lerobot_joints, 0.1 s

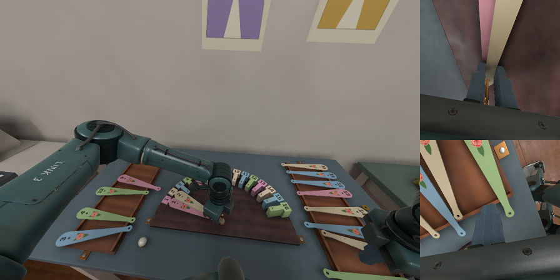R joints 115 94 -126 135 -99 84 -33, 283 -357 103, 0 -1 -100, -97 25 0, 0. L joints 89 15 -111 103 83 -69 155, 377 12 32, 0 -1 -100, 91 -42 1, 14. Torso joints 386. Base. Camera 117 10 533, 82 10 -56, 11 -99 0
{"right_j1.pos": 115.0, "right_j2.pos": 94.3, "right_j3.pos": -125.9, "right_j4.pos": 135.1, "right_j5.pos": -99.4, "right_j6.pos": 83.9, "right_j7.pos": -33.4, "right_grip.pos": 0, "left_j1.pos": 88.7, "left_j2.pos": 15.4, "left_j3.pos": -111.1, "left_j4.pos": 103.5, "left_j5.pos": 83.3, "left_j6.pos": -69.1, "left_j7.pos": 154.7, "left_grip.pos": 12, "t1.pos": 386.4, "forward.pos": 0.0, "left.pos": 0.0, "turn_left.pos": 0.0}

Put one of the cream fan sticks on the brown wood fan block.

{"right_j1.pos": 115.0, "right_j2.pos": 94.3, "right_j3.pos": -125.9, "right_j4.pos": 135.1, "right_j5.pos": -99.4, "right_j6.pos": 83.9, "right_j7.pos": -33.3, "right_grip.pos": 0, "left_j1.pos": 88.7, "left_j2.pos": 15.4, "left_j3.pos": -111.1, "left_j4.pos": 103.5, "left_j5.pos": 83.3, "left_j6.pos": -69.1, "left_j7.pos": 154.7, "left_grip.pos": 21, "t1.pos": 386.4, "forward.pos": -0.1, "left.pos": 0.0, "turn_left.pos": 0.0}
